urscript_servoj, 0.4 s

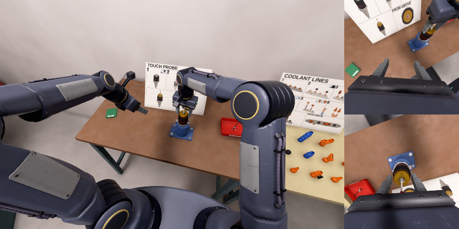R joints -33 53 -5 70 -15 68 51, 519 40 187, 0 0 -100, 25 97 0, 54. L joints -28 4 -37 113 6 40 129, 451 241 269, 41 -29 -87, -58 -82 0, 70. Torso joints 535. Base. Head 10 50. Camera 48 15 744, 63 11 -77, 18 -98 0
servoj([-0.5778, 0.9209, -0.0848, 1.2272, -0.2548, 1.1850, 0.8878]) # right
rq_move(129) # right
servoj([-0.4926, 0.0662, -0.6391, 1.9680, 0.1083, 0.6989, 2.2447]) # left
rq_move(93) # left
set_torso([0.535])
set_base([0.000, 0.000, 0.0000])
set_head([0.1814, 0.8798])

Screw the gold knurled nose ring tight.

servoj([-0.4706, 0.9226, 0.1076, 1.2260, -0.4136, 1.2162, 0.0798]) # right
set_base([0.000, 0.000, -0.0001])
